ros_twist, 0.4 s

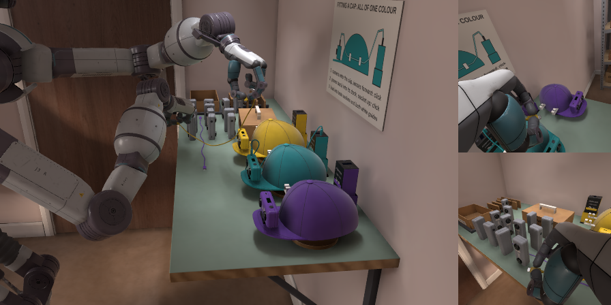R 604 349 100, -17 52 -84, 93 36 3, 0, tips 24 44 133, 27 71 136, 9 56 79. L 819 -18 286, -1 -31 -95, -78 60 -18, 0, tips 25 -44 133, 27 -70 136, 9 -56 79. Base. Camera 669 -1065 573, 9 92 -39, 100 -9 0

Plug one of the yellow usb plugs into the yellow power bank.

right_twist: {linear: {x: -0.066, y: 0.046, z: 0.083}, angular: {x: -0.05, y: -0.05, z: 0.60}}
right_gripper: {position: 0.000}
right_thumb: {thumb_x: 0.002, thumb_y: 0.005, thumb_z: -0.005}
right_index: {index_x: 0.003, index_y: -0.005, index_z: -0.002}
right_middle: {middle_x: 0.000, middle_y: 0.000, middle_z: 0.000}
left_twist: {linear: {x: 0.134, y: 0.142, z: -0.015}, angular: {x: 0.33, y: -0.52, z: -0.34}}
left_gripper: {position: 0.000}
left_thumb: {thumb_x: 0.000, thumb_y: -0.003, thumb_z: 0.000}
left_index: {index_x: 0.000, index_y: 0.003, index_z: 0.000}
left_middle: {middle_x: 0.000, middle_y: 0.000, middle_z: 0.000}
cmd_vel: {linear: {x: 0.000, y: 0.000}, angular: {z: 0.000}}
